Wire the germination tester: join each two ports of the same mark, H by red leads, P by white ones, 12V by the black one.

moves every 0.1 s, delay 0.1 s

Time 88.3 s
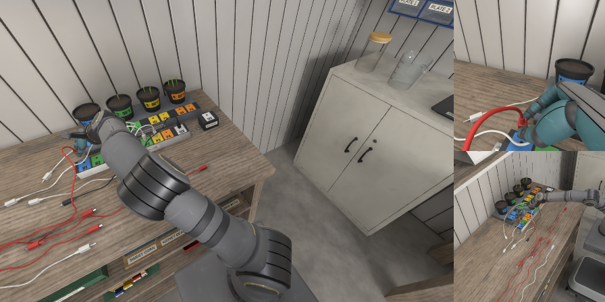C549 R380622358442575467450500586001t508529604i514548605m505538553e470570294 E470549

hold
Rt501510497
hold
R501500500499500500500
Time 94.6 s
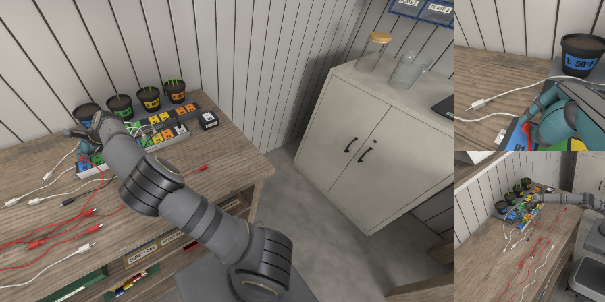C548 R378629358449573454450518585000t497535601i516541603m505538553e466577299 E470549

R502501503t516511498i500492496
hold
hold
R502502502
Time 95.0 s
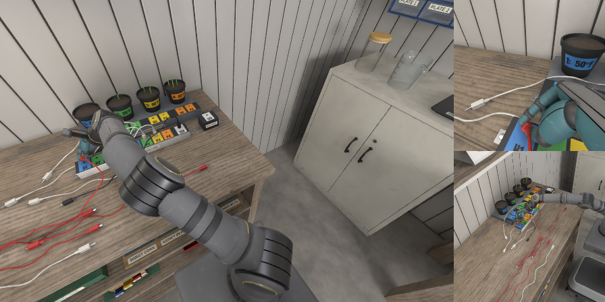C548 R378629358449573454450519585000t497536600i515540603m505538553e466577299 E470549

hold
hold
R502499502t517514497i502490495
R502495502t517516496i502488494
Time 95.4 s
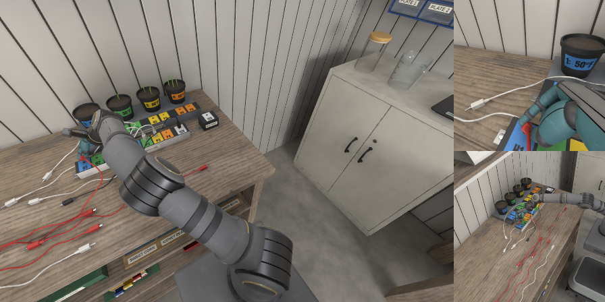C548 R378629358449573454450519585000t497535600i515540603m505538553e466577299 E470549

R502491502
R501488501
R501490500t516510499i501493497
R501494500t516505501i500497499
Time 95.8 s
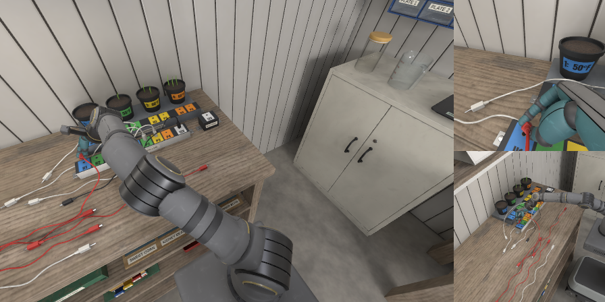C549 R379626358449573454451519585000t497536601i515540603m505538553e467577298 E470549

hold
Rt516507500
Rt514510499
Rt510512498i501491497
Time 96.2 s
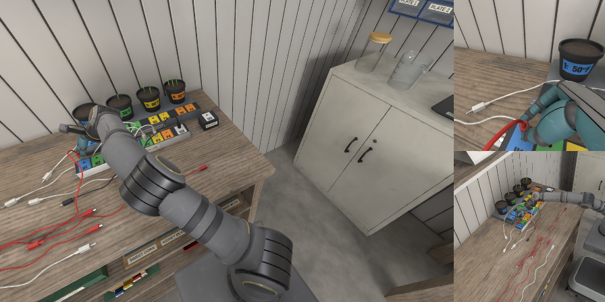C549 R379626358450573454451519585000t503530604i514546605m505538553e467577298 E470549

Rt507512497
Rt504513496i502489496
hold
hold
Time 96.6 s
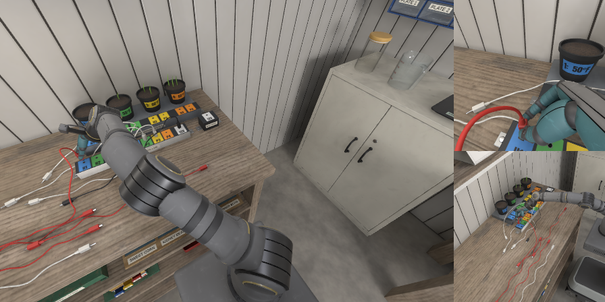C549 R379625358450573454451519585000t505530604i514547606m505538553e467577298 E470549

hold
hold
Rt505511497
R500500501499500500500
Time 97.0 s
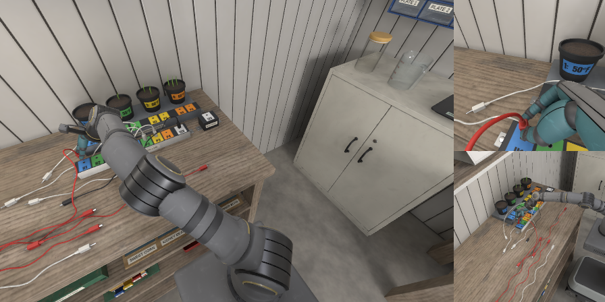C549 R379626358450573454451519585000t503530604i514546606m505538553e467577298 E470549

R499502501493500500500
R498505502488500500500
R498505502489500500500
hold
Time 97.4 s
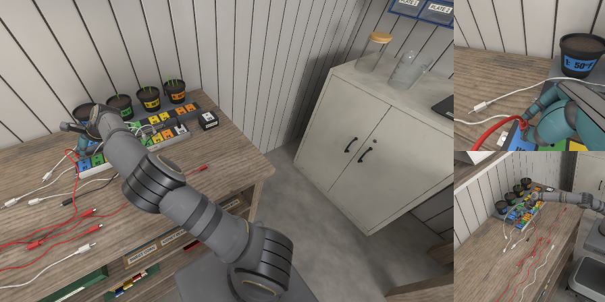C549 R378626358450570449451525583000t503530604i514546605m505538553e467578300 E470549

R500500501497500500500
hold
hold
hold
hold
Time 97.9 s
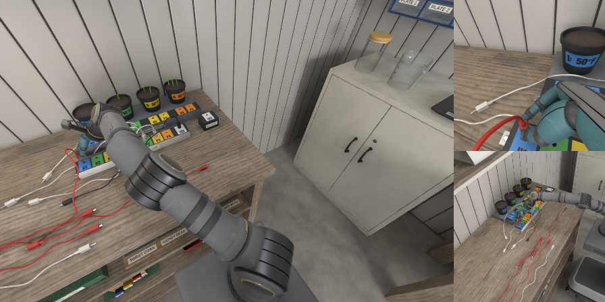C549 R378627358450568446451529582000t503530604i514546605m505538553e466581303 E470549

hold
hold
R502499501
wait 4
R501500499
R502501499
R502503499
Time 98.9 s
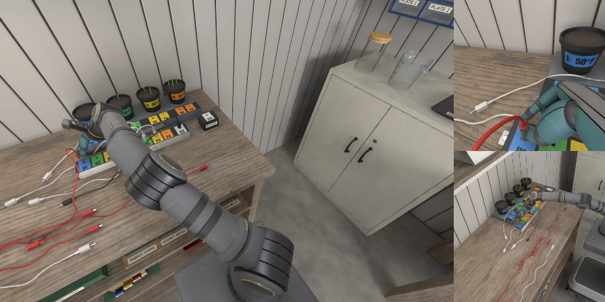C549 R378627358450568446451529582000t503530604i514546605m505538553e467580303 E470549

R501504500
R501505500
R501506500
hold
